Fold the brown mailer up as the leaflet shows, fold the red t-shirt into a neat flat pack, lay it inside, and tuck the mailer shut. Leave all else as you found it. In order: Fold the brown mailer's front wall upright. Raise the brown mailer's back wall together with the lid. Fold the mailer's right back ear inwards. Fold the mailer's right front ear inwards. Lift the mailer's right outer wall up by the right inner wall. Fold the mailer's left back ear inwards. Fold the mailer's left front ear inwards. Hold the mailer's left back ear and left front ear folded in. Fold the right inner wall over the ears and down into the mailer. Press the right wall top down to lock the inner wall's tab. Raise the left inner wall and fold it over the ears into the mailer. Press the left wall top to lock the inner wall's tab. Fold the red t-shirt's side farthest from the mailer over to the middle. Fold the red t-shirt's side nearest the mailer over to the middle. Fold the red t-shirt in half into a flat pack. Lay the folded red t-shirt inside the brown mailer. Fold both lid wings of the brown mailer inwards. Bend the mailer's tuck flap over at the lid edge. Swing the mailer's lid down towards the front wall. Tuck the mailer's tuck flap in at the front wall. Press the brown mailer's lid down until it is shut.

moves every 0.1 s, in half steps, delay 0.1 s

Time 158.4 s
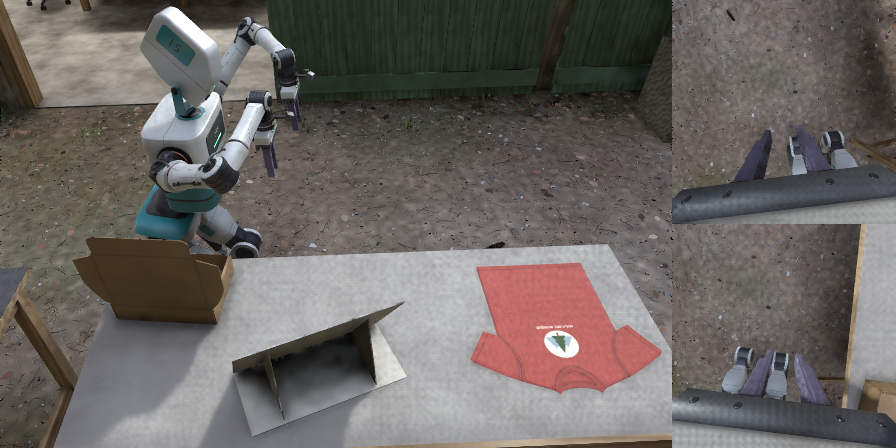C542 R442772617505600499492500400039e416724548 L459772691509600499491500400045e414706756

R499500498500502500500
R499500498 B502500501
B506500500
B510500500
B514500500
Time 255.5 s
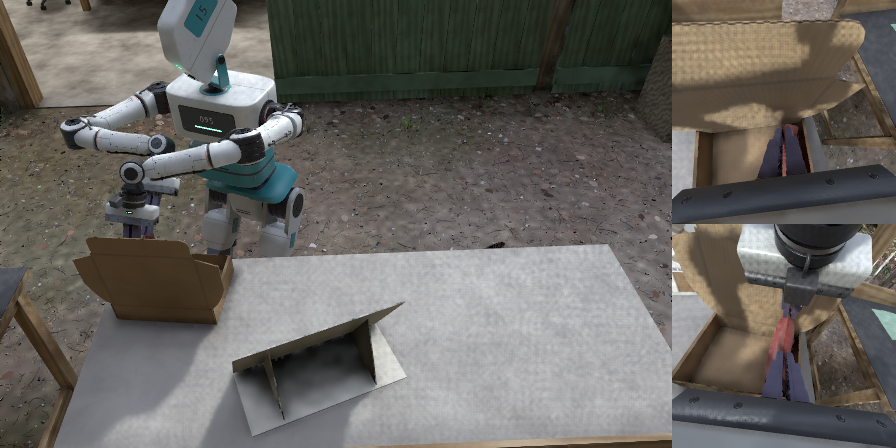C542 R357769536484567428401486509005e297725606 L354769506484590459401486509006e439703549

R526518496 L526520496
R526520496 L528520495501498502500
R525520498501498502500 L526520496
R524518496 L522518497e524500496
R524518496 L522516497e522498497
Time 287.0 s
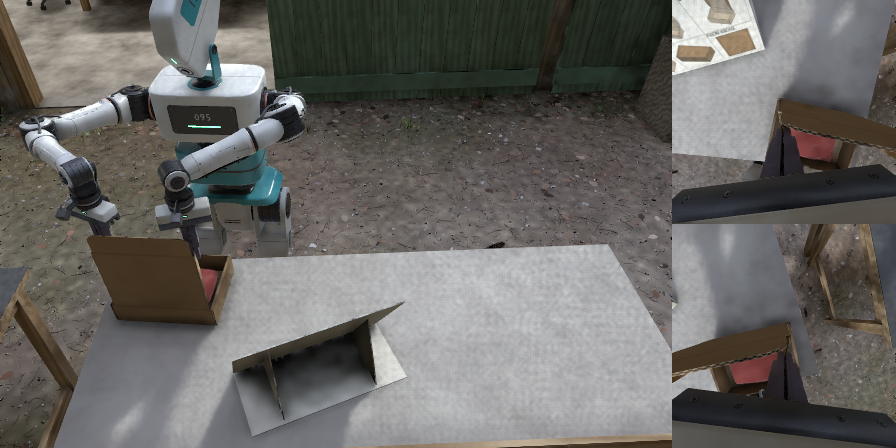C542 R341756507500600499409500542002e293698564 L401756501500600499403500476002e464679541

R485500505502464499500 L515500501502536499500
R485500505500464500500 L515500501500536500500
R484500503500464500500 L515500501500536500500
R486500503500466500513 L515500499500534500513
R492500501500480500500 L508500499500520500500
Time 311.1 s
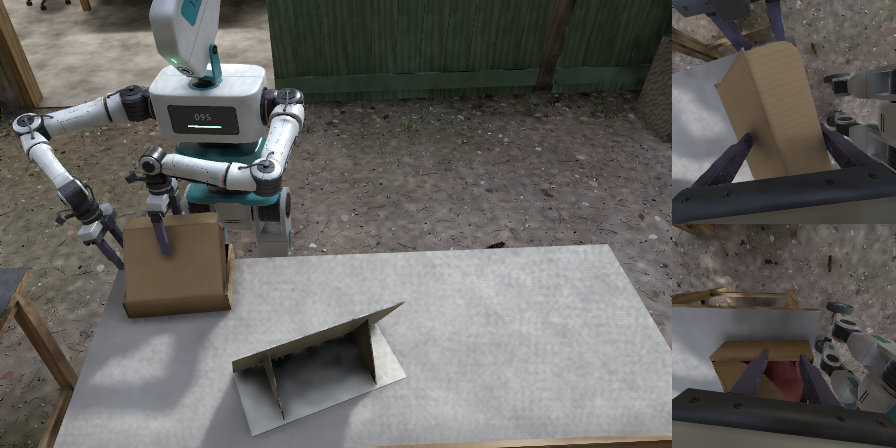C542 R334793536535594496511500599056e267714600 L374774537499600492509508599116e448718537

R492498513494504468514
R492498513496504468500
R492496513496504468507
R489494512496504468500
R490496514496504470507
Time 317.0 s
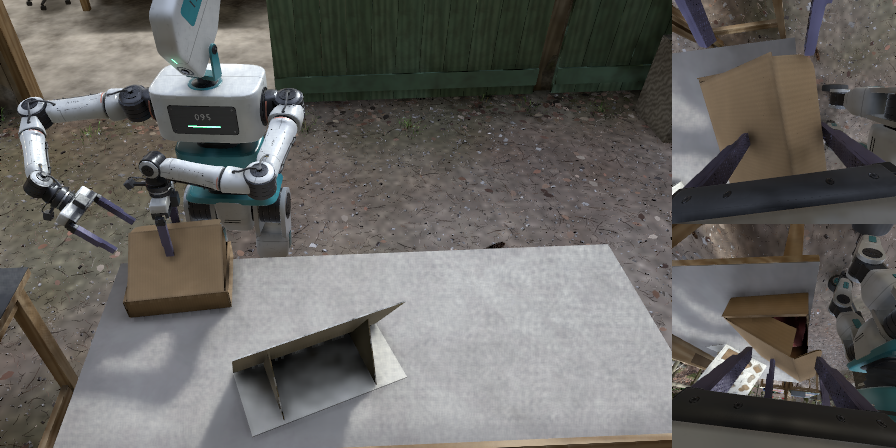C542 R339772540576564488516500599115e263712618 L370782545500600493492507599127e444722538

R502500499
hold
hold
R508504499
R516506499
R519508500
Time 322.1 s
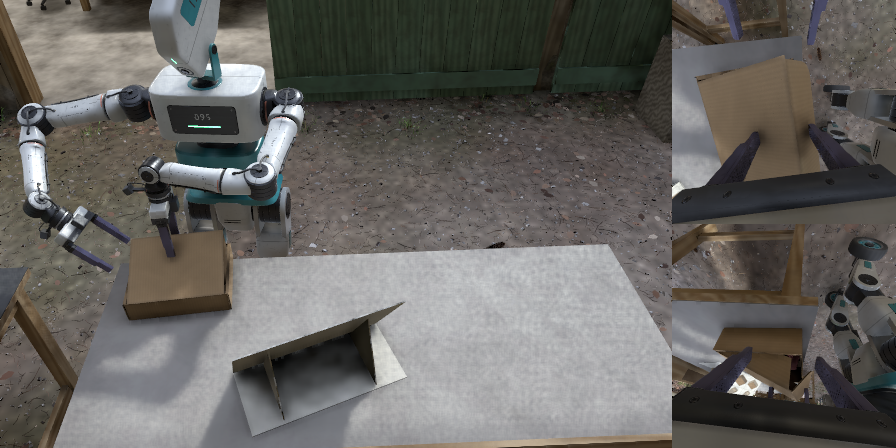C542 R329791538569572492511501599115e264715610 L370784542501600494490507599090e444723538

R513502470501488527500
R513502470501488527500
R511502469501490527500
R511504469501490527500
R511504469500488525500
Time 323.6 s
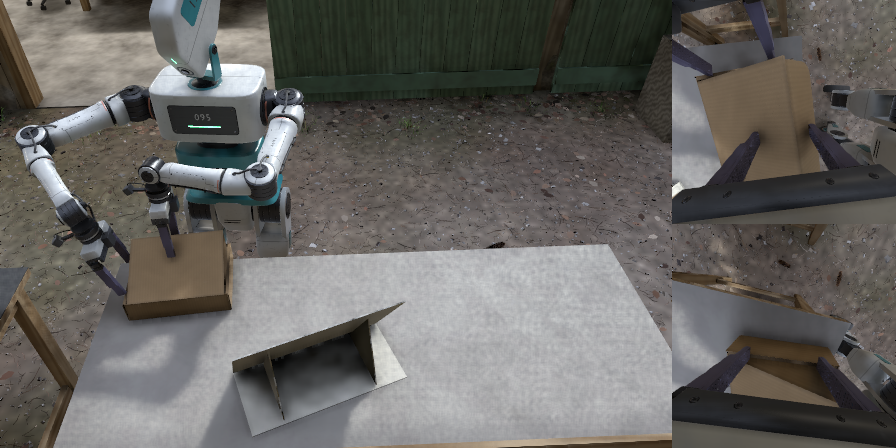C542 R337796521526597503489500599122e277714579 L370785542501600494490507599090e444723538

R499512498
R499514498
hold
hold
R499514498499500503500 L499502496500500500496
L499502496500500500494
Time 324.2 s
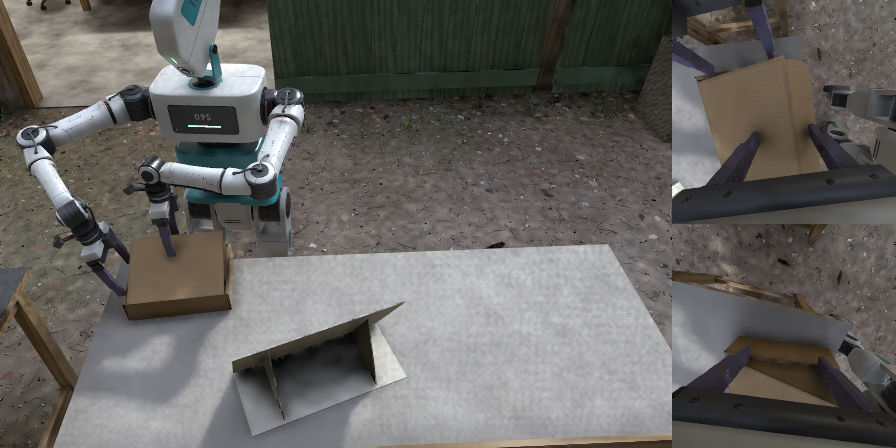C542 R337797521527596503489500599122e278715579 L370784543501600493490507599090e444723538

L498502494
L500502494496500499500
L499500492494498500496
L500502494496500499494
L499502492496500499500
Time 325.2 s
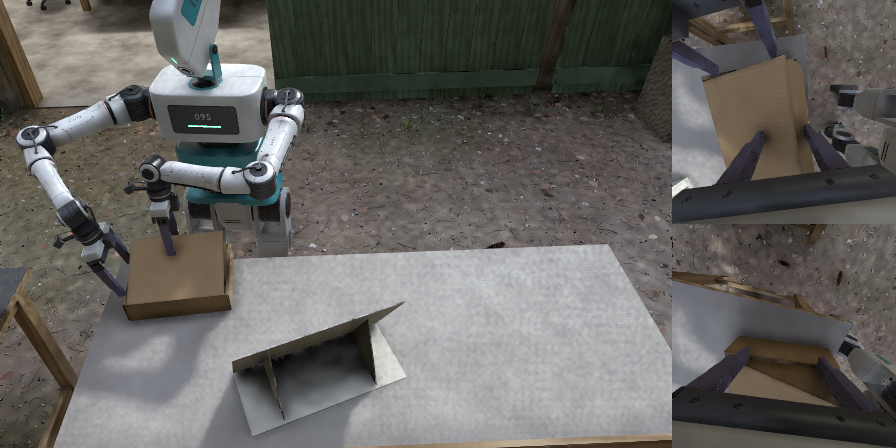C542 R337797521526596503489500599122e278715579 L370785542501599487490513599073e443722538

L499504492496500499500
L501504489494498500500
hold
L499502492496500499500
L499502492
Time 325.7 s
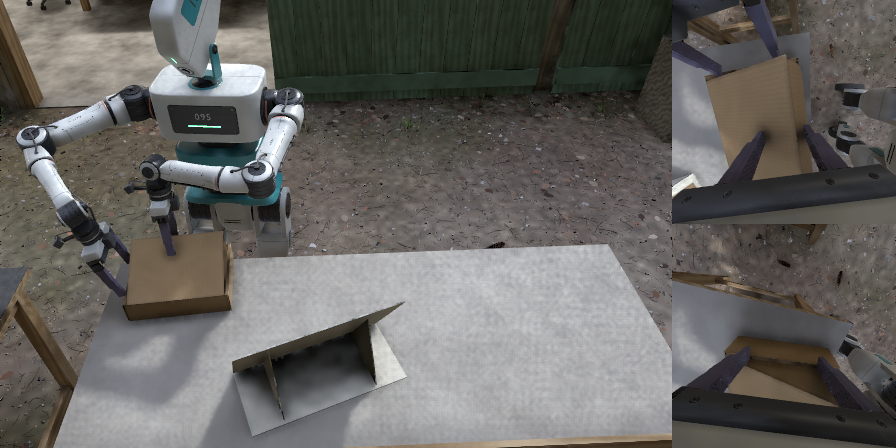C542 R337797521526596503489500599122e278715579 L370785541502599484489516598071e443721538

hold
hold
L501502489496498501495
R498516501 L501504489496498499493
L501504489496500499500
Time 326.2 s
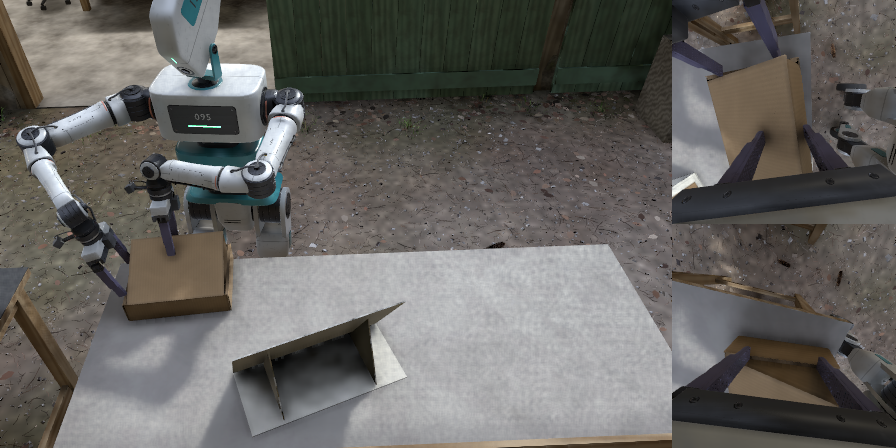C542 R337797521526596503489500599122e278715579 L371785541502598482489518598071e443721538

L499504490494500500500
hold
L499504492496500499497
L499504490496500499500
L499504492496500499500
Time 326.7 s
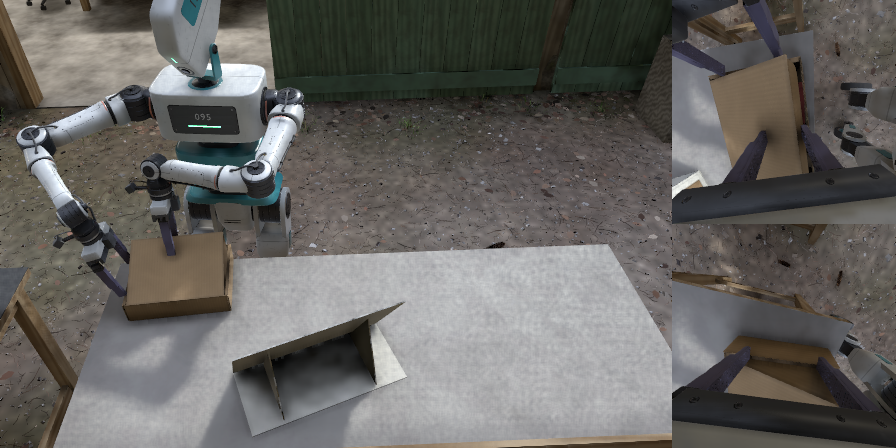C542 R337797521526596503490500599122e278715579 L371785540502598479490521597062e443721538

hold
hold
L499506492496498499500
L500510494494498500503
L499512496492500501500
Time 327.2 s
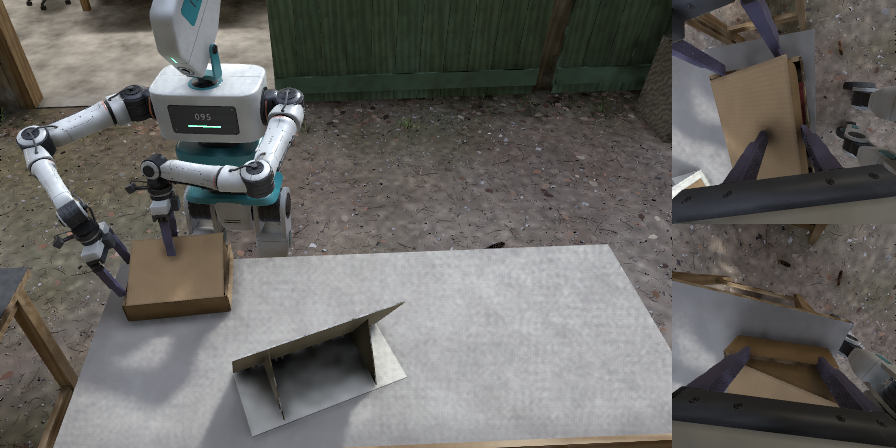C542 R337797521526596503490500599122e278715579 L371786540503597477490523597062e442721538

L499514496491500499500
L499514496493500498500
L499512498494500500500
L499512496492500501500
L499512496491500499500
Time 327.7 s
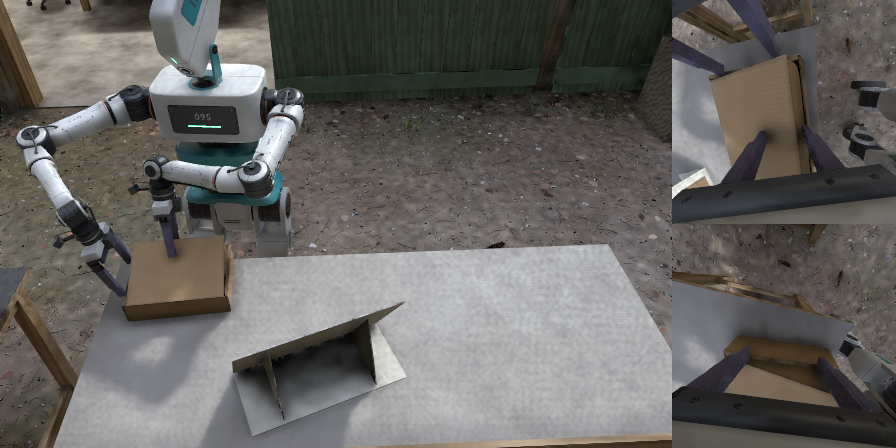C542 R337797521526596503490500599122e278715579 L371789541503596471490529595065e441722539

L499512496493498498500
L499510496494498500500
hold
hold
hold
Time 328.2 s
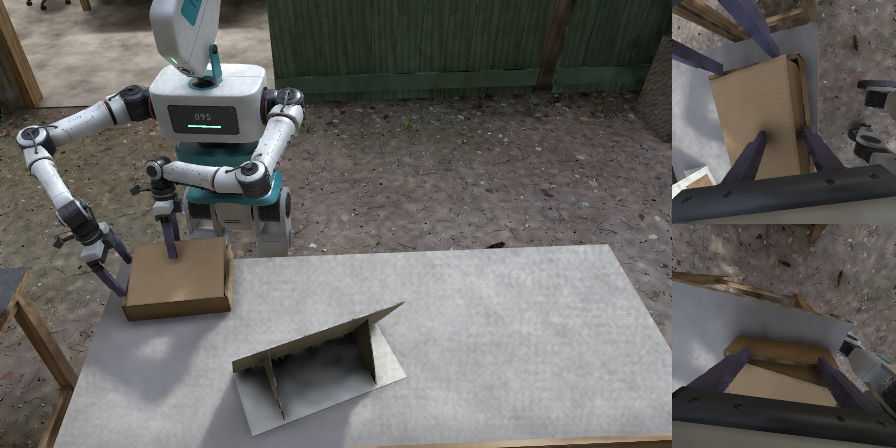C542 R337797521526596503490500599122e278715579 L370791541503594467490533594065e439722540

L499502498502500499512
L499500503506500500519
L497500505511500501500
L497500509513500502525
L497500511516500503500
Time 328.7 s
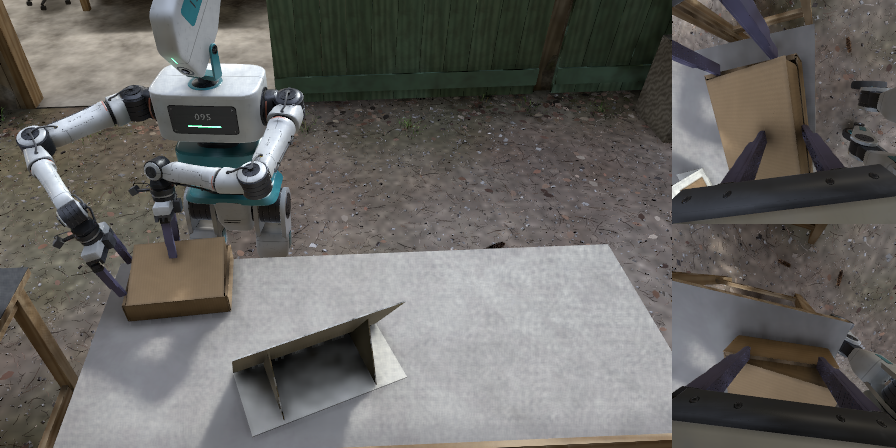C542 R337797521526596503490500599122e278715579 L370790542503596474490527596065e440723539

L497500511518500503527
L499500509517500501500
L497500505513500502500
L499504504511500501500
L499508504511500501500
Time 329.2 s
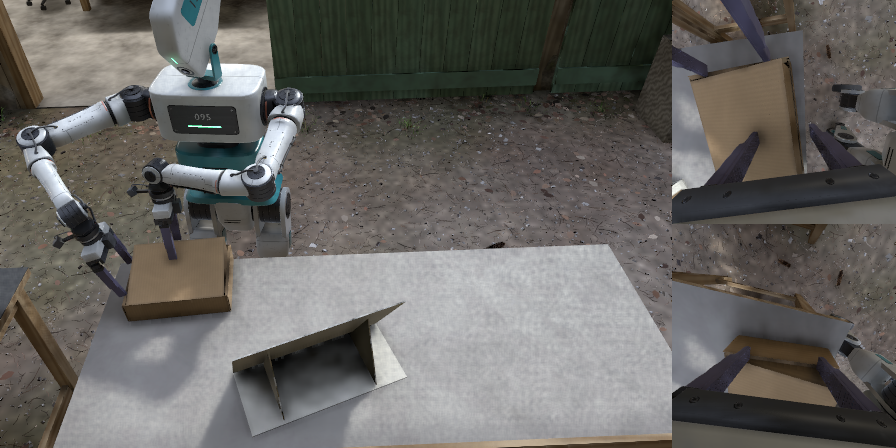C542 R337797521526596503490500599122e278715579 L370790545501599487489513599092e443725539

L499512504508500499500
L499512503506500500500
L501512502
L500514500
L500514500
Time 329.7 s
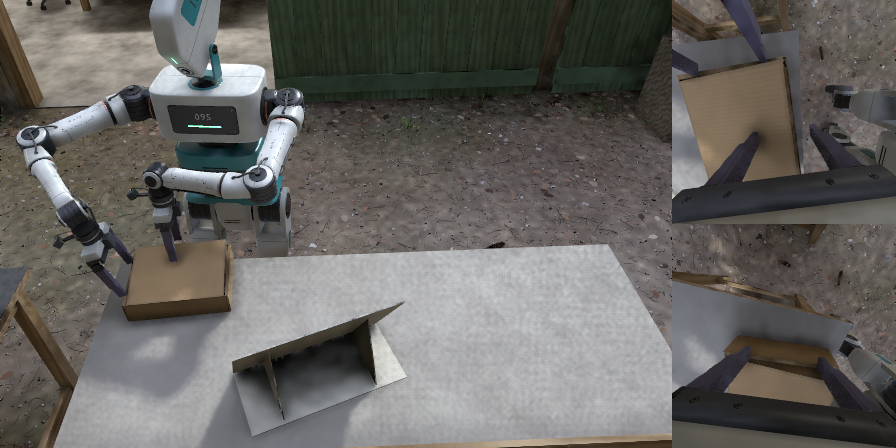C542 R337797521526596503490500599122e278715579 L370793546501600491489509599092e443726539

L500514500
L500514500
L500514500
L500512500
L500510500
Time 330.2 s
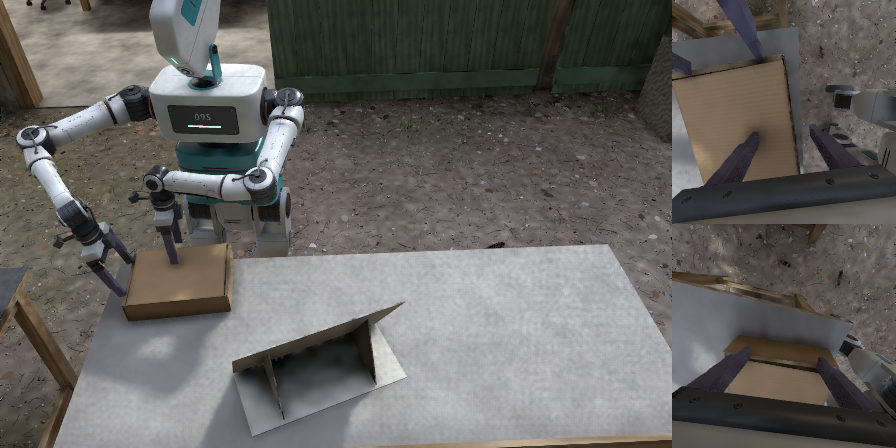C542 R337797521526596503490500599122e278715579 L370796546501600491490509599092e443728540

L499508498
hold
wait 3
L499506498
L499510498
L499512498
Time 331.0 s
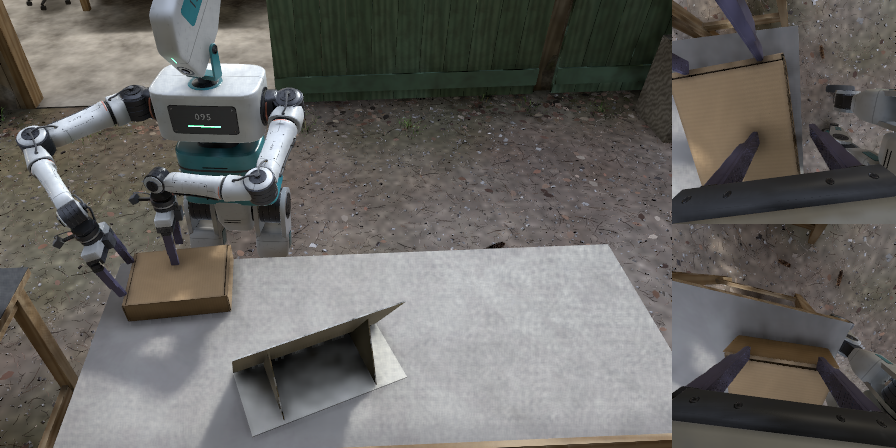C542 R337797521526596503490500599122e278715579 L370797546501600491489509599092e443728540

L499510498
hold
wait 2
R498508501
R496500501
R496492501
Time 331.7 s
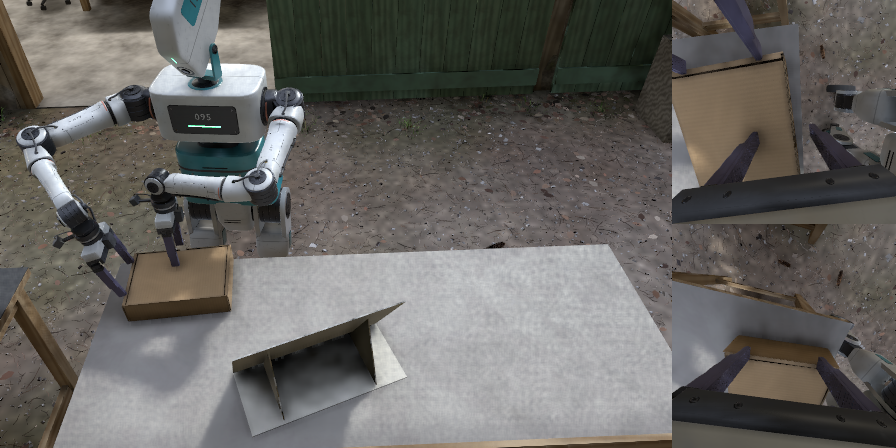C542 R337797521526596503490500599122e278715579 L370798546501600491489509599092e443729540

R496480501500500500506
R485462505500500500500
R468450513499500498500
R458456520501504489500 L500506494
R455466523502506480500 L500506487
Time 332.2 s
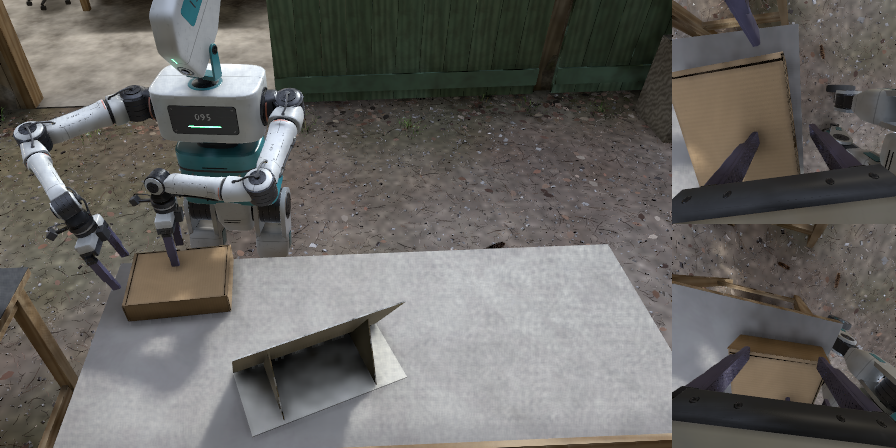C542 R332788523527596502490501599128e273711586 L370798546501600491489509599092e443729540

R453472529501508477500 L502506480
R452472527500508475500 L503506478
R452470527502508474500 L503506478
R452470527502508476500 L503506478
R452470527501510477500 L503506478
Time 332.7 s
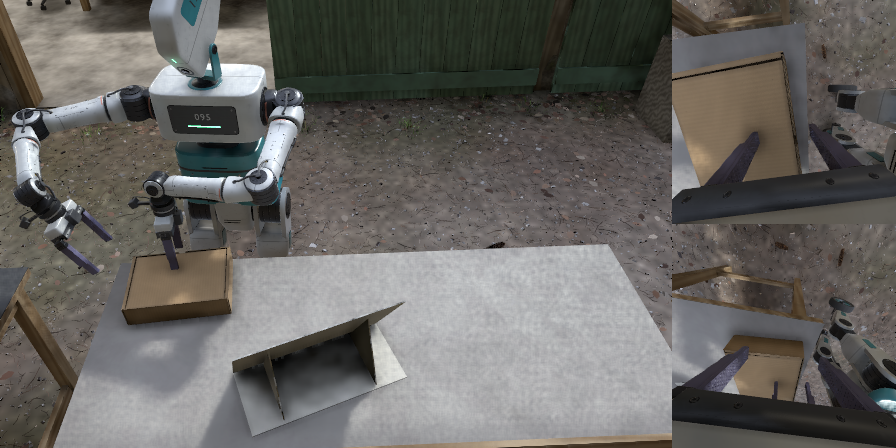C542 R320780530547588500497502600128e266711601 L370798542501600491489509599092e444728540

R452468527500510475500 L504506480
R452470527502508474500
R455472523501508478500
R473482513500504487500
hold
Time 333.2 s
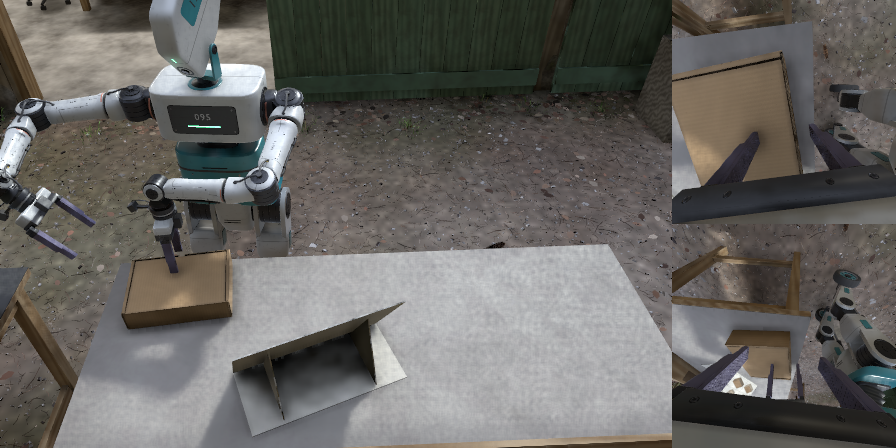C542 R306771538566575495507501600128e263710616 L370798539501600491490509599092e445728539

R499502498502500499500
hold
hold
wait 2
L501500497
L501496497
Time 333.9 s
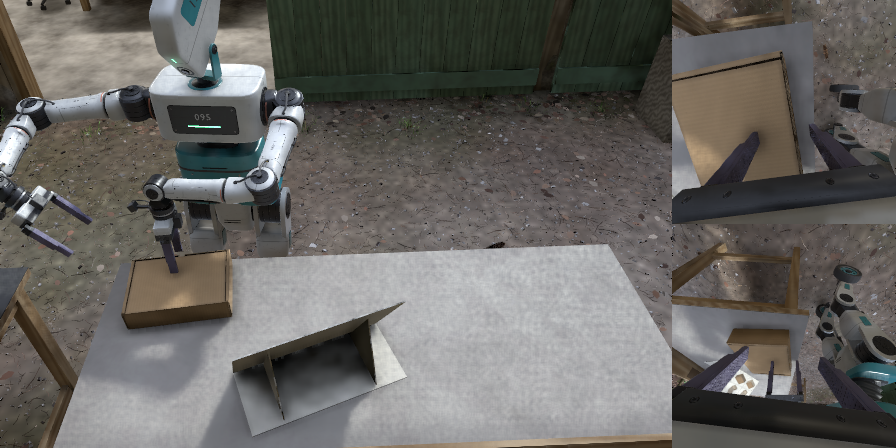C542 R306770538567574495507500600128e263711616 L370798539501600491490509599092e445728539

L501490497
L500484500
L500480500
L500482500
L500490500
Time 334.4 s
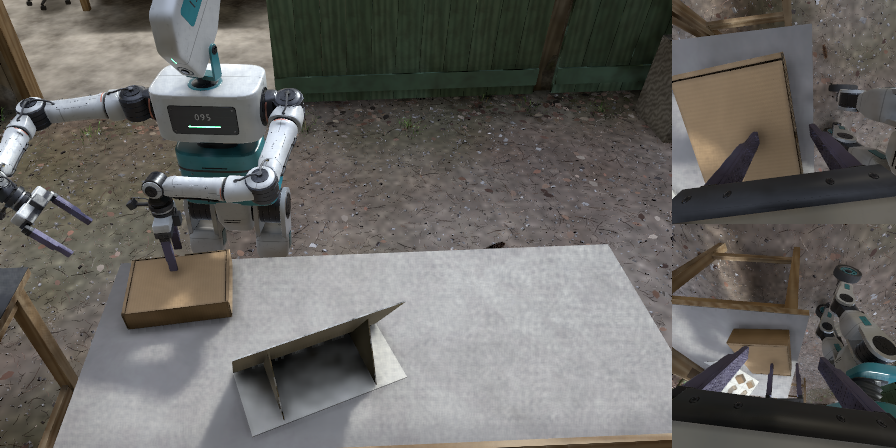C542 R306770538567574495507500600128e263711616 L371794539501600491489509599092e445726539

L500496500
hold
hold
L508478504499500503509
L517456507499500504518
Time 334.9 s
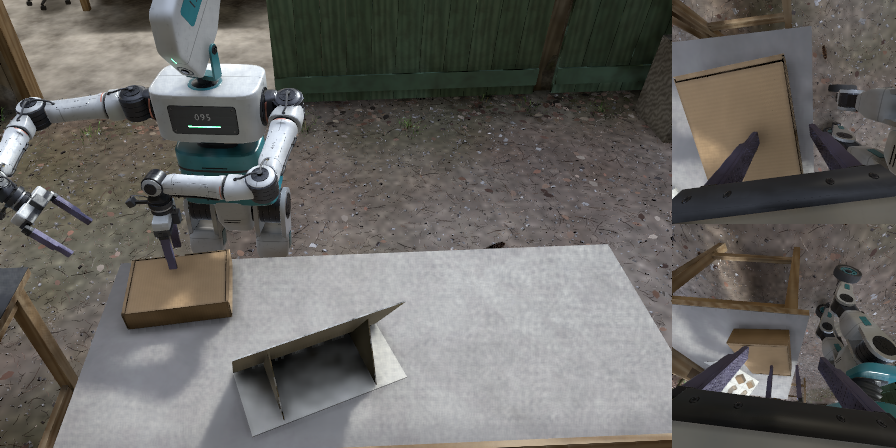C542 R306771538567574495507500600128e263711616 L371793539501600492489508599092e445725539

L520448508499500504500e527488493
L522450508499500504512e525486494
L538452513498502507500e544482492
L556452515497502509504e565486493
L565452516497500509500
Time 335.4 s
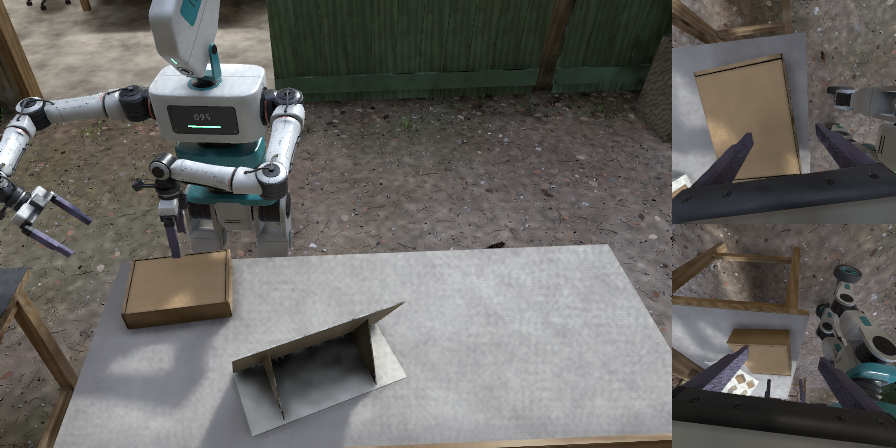C542 R306771538567574495507500600128e263711616 L377780541495599490490510599115e454721536

L565454516497500509505
L563454519497502509500
L563454519497502509504
L563454519497502509500
L558456516496502508500
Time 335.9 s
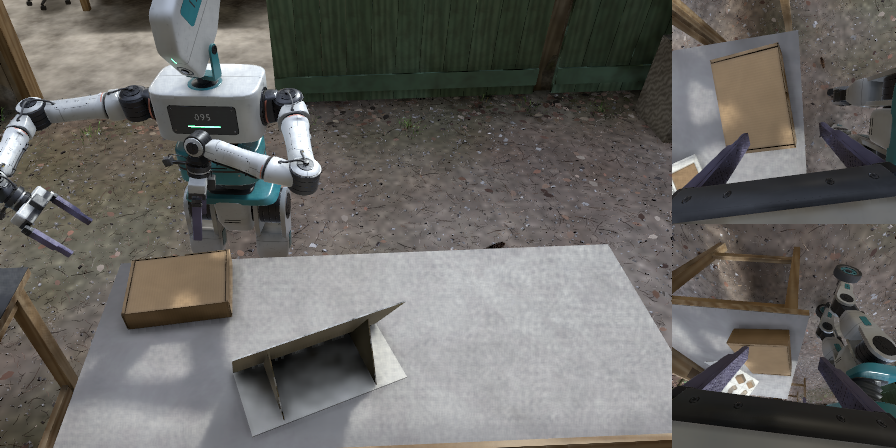C542 R306771538567574495507500600128e263711616 L397765547484598485489513599128e480717538

L535474509499500504500
L511492503
hold
hold
hold
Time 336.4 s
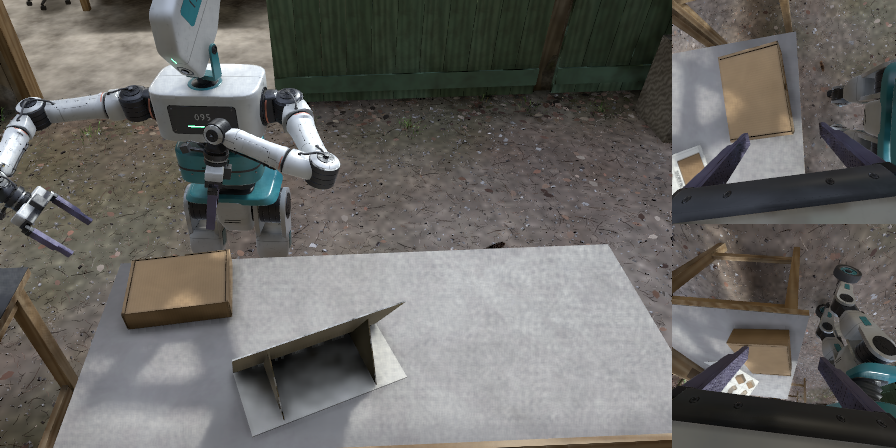C542 R306771538567574495507500600128e263711616 L403761548481597485489514598128e486715540

hold
hold
hold
hold
hold
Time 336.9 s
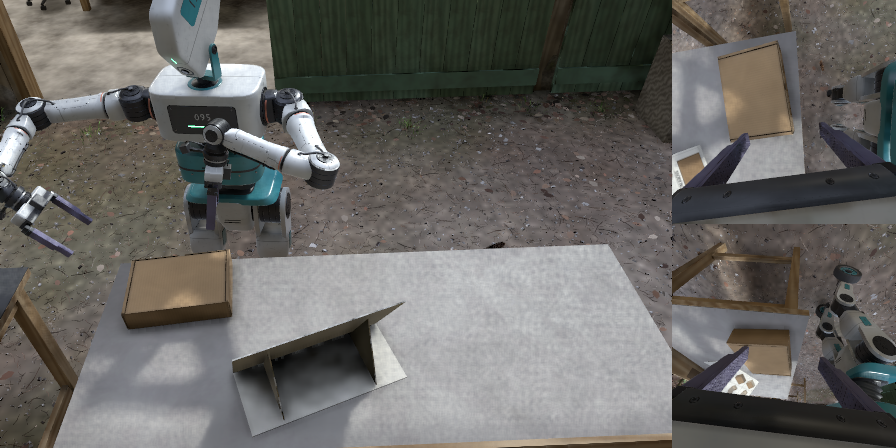C542 R306771538567574495507500600128e263710616 L403761548481597485489513599128e486715540

hold
hold
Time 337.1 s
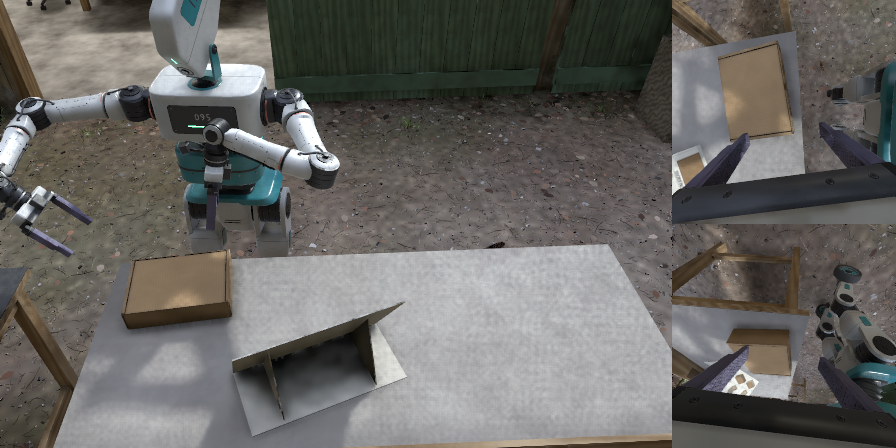C542 R306771538567574495507500600128e263710616 L403761548481597485489513599128e486715540

hold
hold
hold
hold
hold
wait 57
done
